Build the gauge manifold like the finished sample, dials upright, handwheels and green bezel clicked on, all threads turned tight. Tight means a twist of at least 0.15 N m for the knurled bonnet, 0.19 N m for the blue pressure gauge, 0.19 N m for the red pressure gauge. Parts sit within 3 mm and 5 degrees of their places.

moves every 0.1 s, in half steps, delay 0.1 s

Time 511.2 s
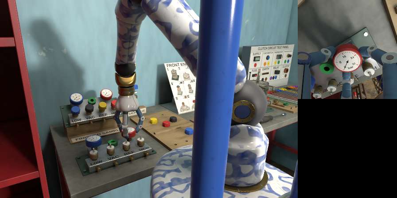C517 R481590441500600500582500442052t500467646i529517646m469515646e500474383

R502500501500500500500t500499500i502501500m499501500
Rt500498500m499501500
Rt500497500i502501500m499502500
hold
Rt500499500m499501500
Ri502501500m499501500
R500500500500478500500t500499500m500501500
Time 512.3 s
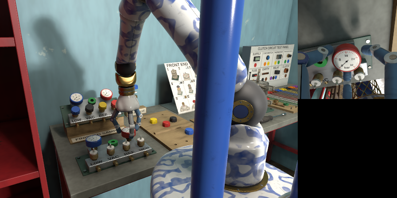C517 R482590441500600500599500488061t500462646i533519646m467519646e503472385

R500500500498388499500
R500498500498388499500
R500498500498388501500
R500500500498386501500
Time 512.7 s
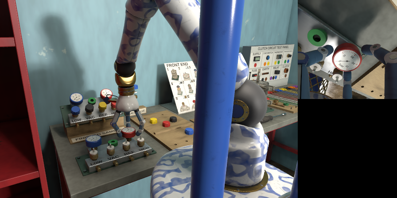C517 R481590441500600500575500566061t500462646i534519646m467519646e509470390

R500500500500386500500
R500500500500386500500
R500500500498388499500
R500500500498388499500
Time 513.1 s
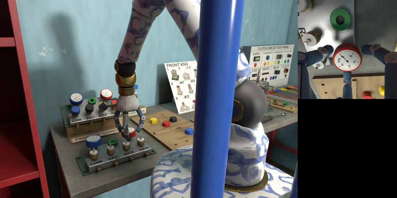C517 R482590441500600501499499600061t500462646i534519646m467519646e514469395

R500500500498386499500
R501500498498388499500
R500500500498388499500e519500515
R500500500498388499500
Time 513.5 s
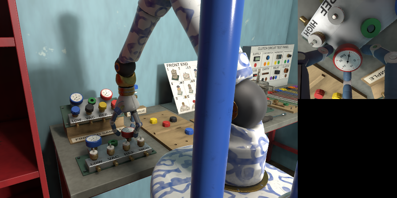C517 R482590441500600501424500565061t500462646i534519646m467519646e519469399

R500500500498386499500
R500500500498388501500
R500498500498388501500
R500498500500388500500
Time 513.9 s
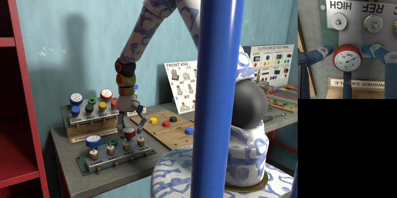C517 R482590441500600500401500485061t500462646i534519646m467519646e524469403

R500500500500388500500
R500500500500388500500
R500500500499386502500
R501500498498386499500
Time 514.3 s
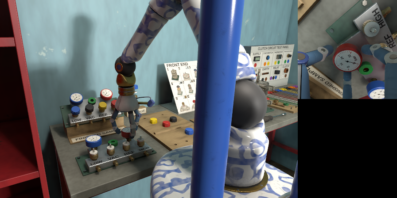C517 R482590441500600500447500415061t500462646i534519646m467519646e529470408

R500500500500388500500e518506519
R499500502499392502500
R500500500500400500500
R500498500500426500500
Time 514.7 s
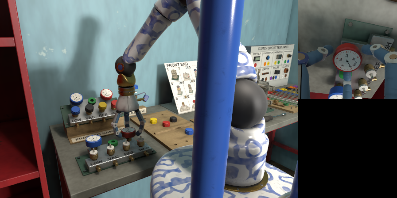C517 R482590441500600500526500404061t500462646i534519646m467519646e533472413

R501500498500466500500
R500500500
hold
hold
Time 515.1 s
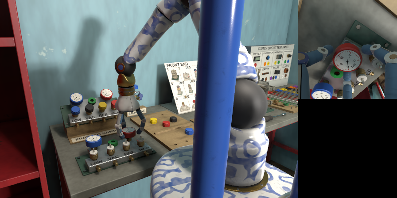C517 R482590441500600500549500413061t500462646i534519646m467519646e535473414

Rt500504500i496498500m504498500
hold
Rt500504500i496498500m504498500
Rt500504500i496498500m504497500
Rt500504500i500501500m504497500
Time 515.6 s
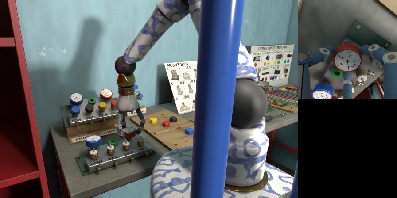C517 R482590441500600500548500413053t500466646i531517646m470517647e535473414

Rt500504499i495497499m505497499
Rt500513496i483490494m517491494
Rt500521492i472484487m527485487
R500500500500520500500t500523491i470483485m529483485
R500500500500556500500
R501500498500586500500t500522491
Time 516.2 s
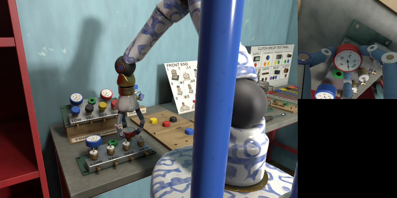C517 R482590441500600500538500408049t500468646i529516646m472516646e535473414

R502500499500604500500
R502500501500608500500m528484485
R500500500500610500500
R501500498500612500500
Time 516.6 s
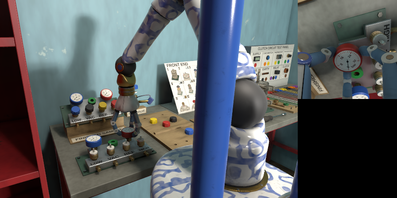C517 R482590441500600500463500407049t500468646i529516646m472516646e531471410

R501500498500610500500
R501500498501612498500
R500500500501610498500
R500500500500610500500
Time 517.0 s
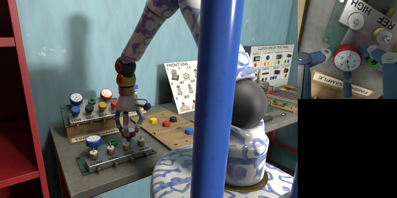C517 R482590441500600500406500466049t500468646i529516646m472516646e526469405

R502500499502610501500
R501500498502612499500
R500500500500612500500
R500500500500612500500
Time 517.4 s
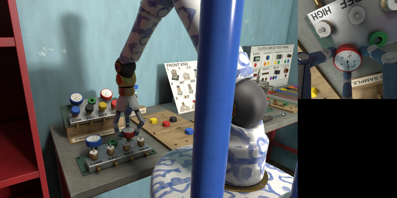C517 R482590441500600500412500547049t500468646i529516646m472516646e521469401

R500500500501610498500
R502500501502612499500
R502500501502610501500
R502500501502612501500
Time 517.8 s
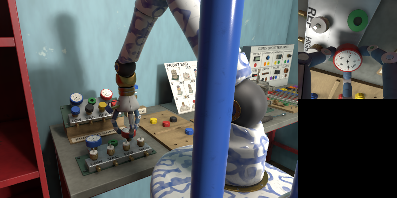C517 R482590441500600500475500597049t500468646i529516646m472516646e516469397

R502500501501612498500
R502500501501610498500i470486486
R502500501502610501500
R502500501502610501500
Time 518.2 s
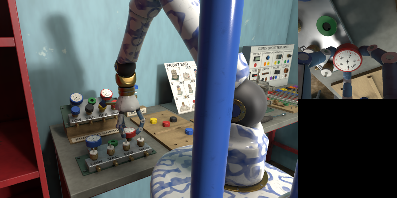C517 R481590441500600500556500583049t500468646i529516646m472516646e512470393

R501500502502612499500
R501500502501612498500
R504500501501610498500
R504500501502610499500
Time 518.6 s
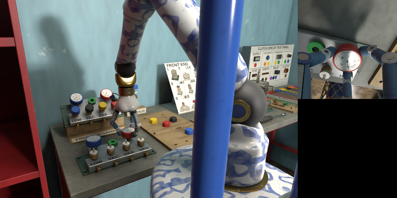C517 R481590441500600500599500513049t500468646i529516646m472515646e506471389

R502498501502610499500i472485486m530486485e469514471
R504498501502600501500
R504498501502582501500
R504498501501562498500
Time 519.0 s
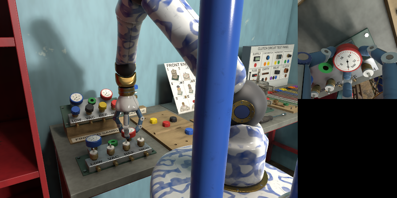C517 R481590441499600500580501441049t500468646i529515646m472516646e501474383

R503498503501544498500
R503498503500532500500i470487486m528484486
R506498502500522500500
R506498502501516498500i468488485m527482485
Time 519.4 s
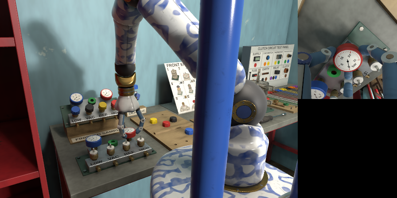C517 R481590441499600500559500419049t500468646i530515646m473518646e498475381

R504498501501512498500
hold
R506498502500504500500
Ri468489485m526481485
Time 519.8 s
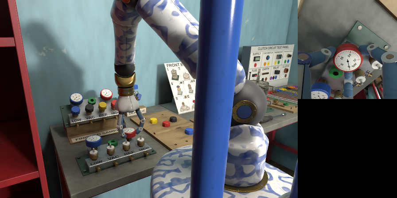C517 R481590441500600500554500416049t500468646i530514646m474518646e497476380

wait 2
Rt500512496i483494494m514490494
Rt500501500i499500500m501500500
Rt500499500i501500500m499500500
Rt500499500i501501500m499500500
Rt500498500i502501500m499500500
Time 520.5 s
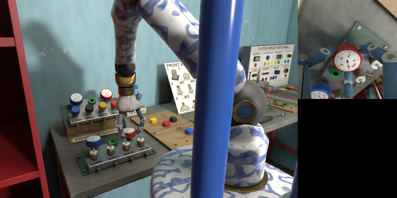C517 R481590441500600500553500415053t500466646i532515646m471519647e497476380

Rt500498500i502502500m500501500
Rt500497499i502502500m499501499
Ri502501500m499501499
R500500500t500499500
hold
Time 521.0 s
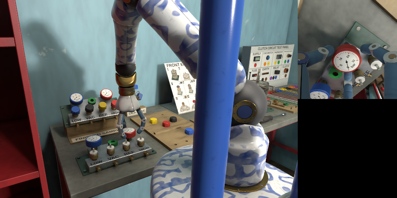C517 R482590441500600500553500415060t500462646i534517646m469520646e497476380

R500494500i500501500m499500500
R500482500i500502500
R504466501500498500500t500499500m498500500
R514450504500492500500m498500501
R532444511500488500500
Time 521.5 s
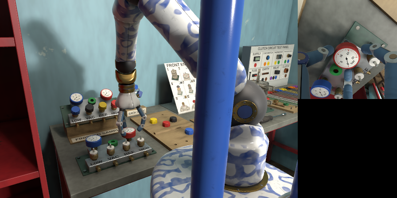C517 R482586441500600500553500415060t500462646i534518646m468520646e499474379

R557448519500486500500i499501500
R576460527498484499500m500499500
R587478530498484499500
R593496531501482498500
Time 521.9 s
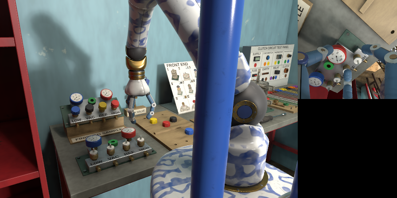C517 R493576445499600500562500421062t500461646i534519646m466520647e509467380

R593508531501482498500
R591516531498484499500
R589522530498484499500
R589526530501482498500
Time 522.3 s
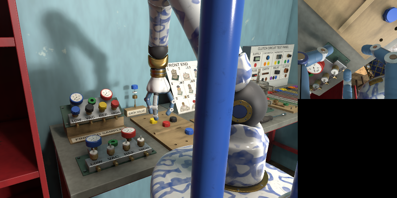C517 R513577452499600500571500430062t500461646i534519646m466520647e515466387

R588532528501482498500
R584534527500484500500
R578536527500484500500
R567534522501484498500
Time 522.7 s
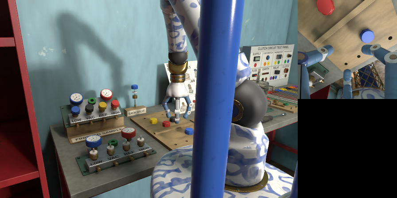C517 R532583458499600499580500440062t500461646i534519646m466520647e520468398

R552528516500486500500
R532518511502492501500
hold
R502502501
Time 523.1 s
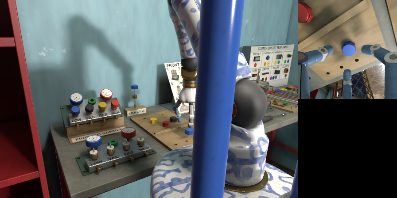C517 R544589462500600500585500448062t500461646i534519646m466520646e524471407

hold
hold
R501522498t500504500i496498500m504498500
R501544498
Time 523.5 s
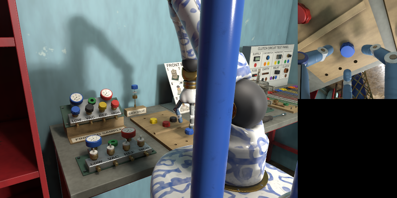C517 R544590462500600500585500448062t500461646i534519646m466520646e524471407

R502544499i496498500m504498500
R501530498500498500500t500504500i496498500m504497500
R501514498i496498500m504497500
R500504500500500500500t500504500i497498500
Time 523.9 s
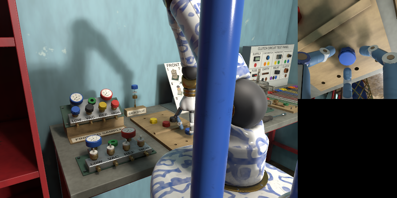C517 R544598462500600500585500448052t500466646i529517646m471517646e523475412

R500500500t500502500i497498499m504498499
Rt500510497i487492495m513493495
Rt500503500i497498500m503499500
Rt500502501i499499501m501499501
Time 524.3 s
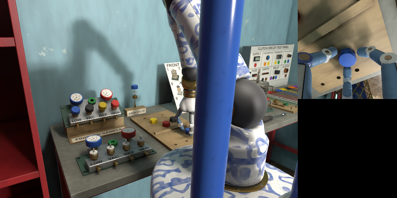C517 R544599462500600500585500448039t500471645i523514645m477513645e523475413

Rt500501500i499499500m501499500
Rt500510497i488493495m512493495
Rt500517494i480488490m521488490
Rt500516494i480489490m520488490
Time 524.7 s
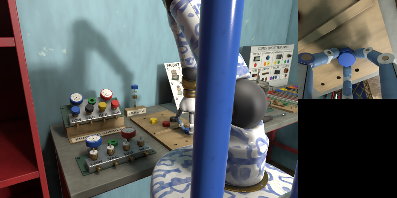C517 R544599462500600500585500448032t500474645i520512645m480512645e523475413

R500498500t500516493m519489490
R500490500
R496482499
R484476491500496500500
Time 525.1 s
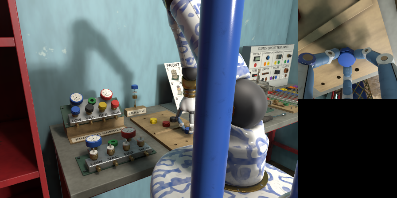C517 R544598462500600500585500448030t500476645i519511645m481511645e523475412

R464472478500490500500
R440470463500484500500
R422472452500482500500
R411476447500480500500
